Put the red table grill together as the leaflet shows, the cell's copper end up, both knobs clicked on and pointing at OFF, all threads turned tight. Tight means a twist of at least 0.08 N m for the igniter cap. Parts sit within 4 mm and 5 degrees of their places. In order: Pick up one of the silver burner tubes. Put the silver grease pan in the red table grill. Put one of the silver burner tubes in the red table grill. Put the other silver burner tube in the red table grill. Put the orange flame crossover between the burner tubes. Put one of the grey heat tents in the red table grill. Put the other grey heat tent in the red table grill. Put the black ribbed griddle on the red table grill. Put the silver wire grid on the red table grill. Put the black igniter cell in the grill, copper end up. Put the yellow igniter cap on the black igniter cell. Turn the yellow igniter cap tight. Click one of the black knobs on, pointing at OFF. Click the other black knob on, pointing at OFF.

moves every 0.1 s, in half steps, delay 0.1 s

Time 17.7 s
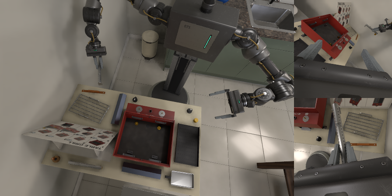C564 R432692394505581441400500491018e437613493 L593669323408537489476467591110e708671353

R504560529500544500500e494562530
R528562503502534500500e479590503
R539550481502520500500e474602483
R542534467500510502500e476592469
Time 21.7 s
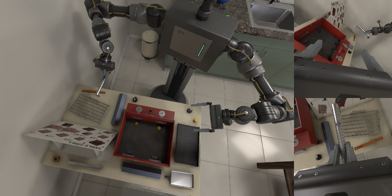C564 R437703385482581445405500530018e426645480 L559669309408537509496467594110e677671314

R501496506 L501498506 B499500423
R500500500 B500500420
B501500418
L498500500 B501500419
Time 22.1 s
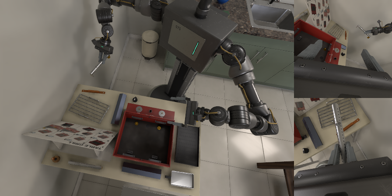C564 R428702421470581450414500551018e440645516 L529669318412537530518467593110e646671296

B500500421
B500500424
B500500430
B500500435
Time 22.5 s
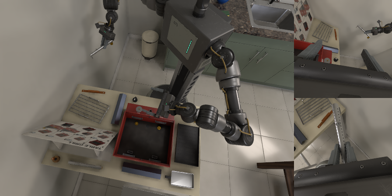C564 R428702456459581458428500569018e460645546 L504669334421537549538467586110e612671286

B500500445
L502500496 B500500454
R500498498 B500500463
B500500473
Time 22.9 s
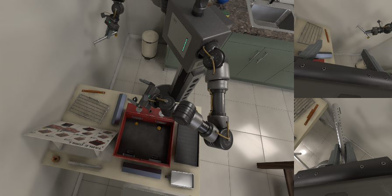C564 R432703478454581464438500579018e477645562 L489669346429537560550467580110e590671283

R500498496 L502500498 B500500486
L502500496
hold
hold
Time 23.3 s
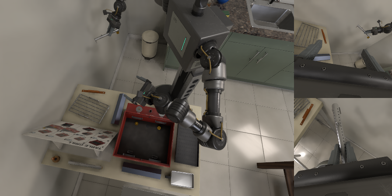C564 R433702481453581465440500580018e480645565 L487669348430537562552467579110e586671283

hold
R500500500
hold
hold
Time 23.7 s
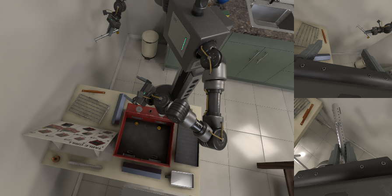C564 R433703481453581465440500580018e479645564 L487669348430537562552467579110e587671283

hold
L510508481500498500500
L521518462498494500494
L534532434498488498500
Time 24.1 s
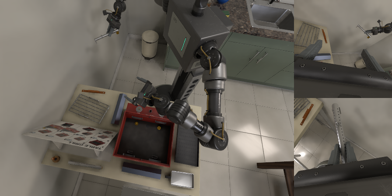C564 R433703481453581465440500580018e479645564 L489670345429537560551467580110e591670283

L545542413497482496489
L552552392495470493500e635404497
L557556380493460493494e633340502
L560560372491448489500e599298510
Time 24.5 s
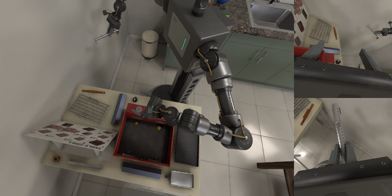C564 R433702481453581465440500580018e479645564 L499680324421542545533468589093e616652282

L560556372492440487495e554314519
L559556368494430483500
L559554368494424481496
L558554374497420479500
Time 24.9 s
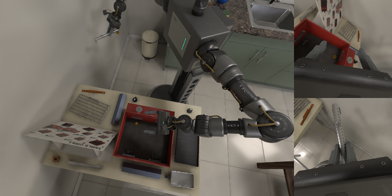C564 R433703481453581465440500580018e479645564 L510691299415553506488471595084e623623286

L559552384498420480497
L555550396502420480500
L552546408504422480497
L539532430506436485500e476536485
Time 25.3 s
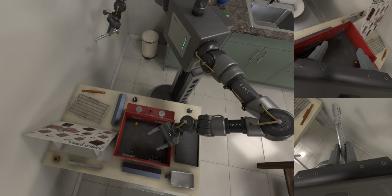C564 R433702481453581465440500580018e479645564 L521701278432564464438476575078e621623285

L528520451503454490500
L523516463503464492500e479542487
L525516463505466493500e471530486
L527516461505462493497e445478489
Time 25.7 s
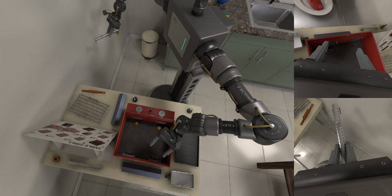C564 R433703481453581465440500580018e479645564 L526705269448569450419478554078e617629283

L532522456507454491500e398422491
L532528454509446489500e361396499
L534532450514438488500
L541534445517430490500
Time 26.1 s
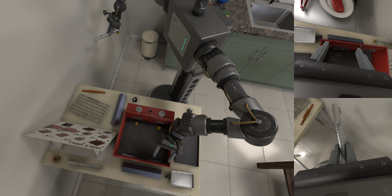C564 R433703481453581465440500580018e479645564 L533710260472575440404482521075e594614282

L548536441519422492497
L552538442519420492500
L549536446521422495500
L542536451520422498500
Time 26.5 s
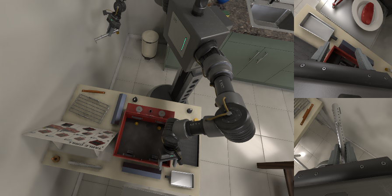C564 R433702481453581465440500580018e479645564 L541718248508584446406487468072e576613284

L540534455520420502500
L537534458520420504500
L533532462519428506500
L526528469515442506500
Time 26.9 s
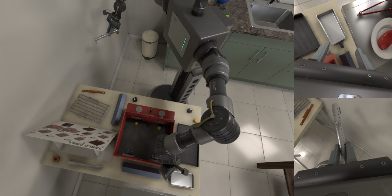C564 R433703481453581465440500580018e479645564 L549724240529590468436493423072e569621283

L519526476511452507500e463522505
L515524480509458507500e437498520
L510516483505468507500e415478534
L507502493504482502500e438478529
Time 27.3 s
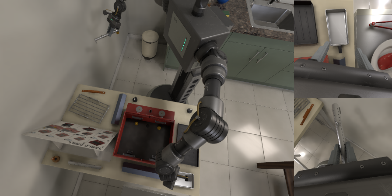C564 R433702481453581465440499580018e479645564 L552730235532593483462497408072e557622287

Le472486515
L502498500
hold
hold
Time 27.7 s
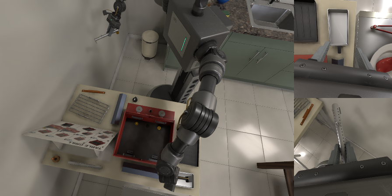C564 R433702481453581465440500580018e479645564 L552729235532593485465497406072e553621289

hold
hold
hold
L496496500501496504500
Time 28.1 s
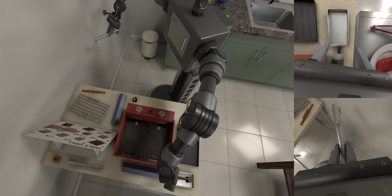C564 R433703481453581465440500580018e479645564 L552729235532593485465497406072e553621289

L492494497503490508500
L485490494504482513500
L481488494506478517500
L479486493506478517500
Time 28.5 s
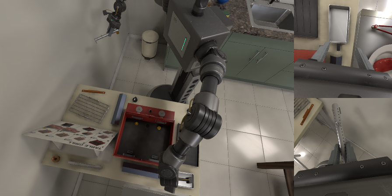C564 R433703481453581465440500580018e479645564 L549727234526596491475498403072e557621287

L481486494506480517500
L482490496504484513500
L488492497505488511500
hold
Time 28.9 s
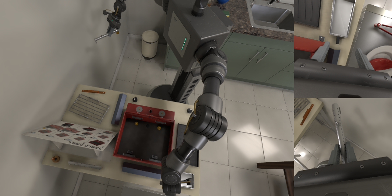C564 R433702481453581465440500580018e479645564 L546725234518598497486499401072e560621286

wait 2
L500500500
R500506500e500508500 L500508500e498508500
R500520500e500522500 L500522500e498520500
R500536500e500534500 L500536500e498534500
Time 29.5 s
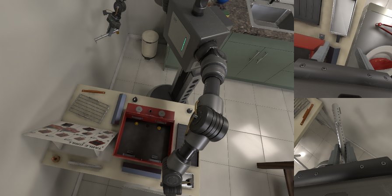C564 R433703481453581465440500580018e479647564 L546726233517599498487500401072e561623285

R500550500e502542500 L500550500e498546500
R500550500e502544502 L500552500e500550500
R500548500e502548500 L500550500e500550500
R502544500e500546500 L500544500e502546500
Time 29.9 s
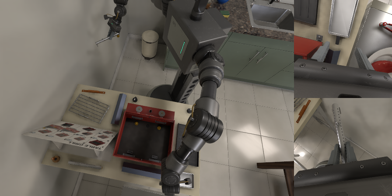C564 R433713481453581465440500580018e479655564 L546736233517598498487500401072e560632285

R502548500e500548500 L502546500e500548500
R500546500e500548500 L500548500e500548500
R500544500e500548500 L500546500e500546500
R500542500e500544500 L500544500e500544500
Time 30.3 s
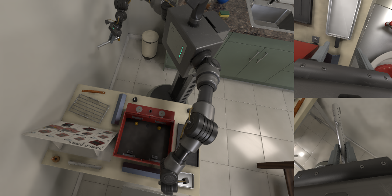C564 R433722481453581465440500580018e479665564 L546745233517599498487500401072e560642285

R500544500e500544500 L502544500e502544500
R502542500e500546500 L502544500e502544500
R502534500e500542500 L500534500e502538500
R502520500e500528500 L500520500e502524502
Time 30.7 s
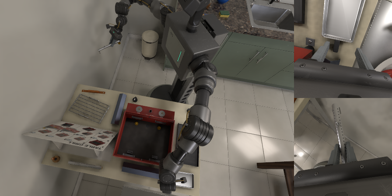C564 R433731481453581465440500580018e479674564 L546754233517598497487500401072e561650285

hold
R500500502 L500500500
hold
hold
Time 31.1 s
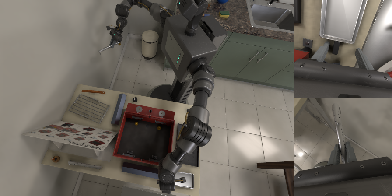C564 R433732481453581465440500580018e479675564 L546755233517599497487500401072e561651286

hold
L500502500500500500460
L500500500500500500460
L500500500500500500460
hold
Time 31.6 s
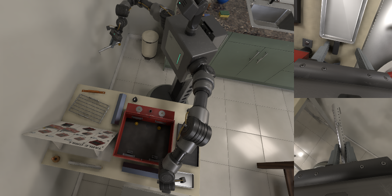C564 R433733481453581465440500580018e479675564 L546755233517598498487500401065e560651286

L500500500500500500460
L500500500500500500460
L502500500500500500468
hold
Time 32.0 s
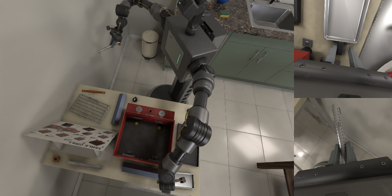C564 R433733481453581465440500580018e479675564 L545755233517598498487500401019e560651286

hold
hold
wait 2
R502496500 L500496500
R502486500e500488500 L500488500e502486498
